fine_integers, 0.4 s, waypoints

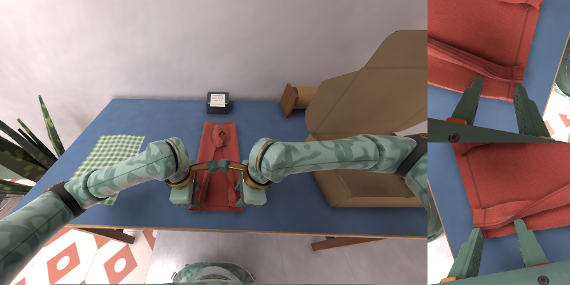R 346 -80 846, 1 18 -98, 100 -4 1, 40. L 348 58 845, 0 -18 -98, -100 3 -1, 39. Base. Head 0 49. Camera 177 0 1293, 66 0 -75, 0 -100 0
34647,-8010,84629,-21718,-20841,-2073,4002,34799,5793,84493,20966,-21565,2050,3923,0,0,0,9,8507

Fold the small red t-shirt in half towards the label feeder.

34391,-7898,82350,-21701,-20842,-2061,4002,34669,5735,82219,20968,-21563,2053,3923,-10,-16,-3,15,8507
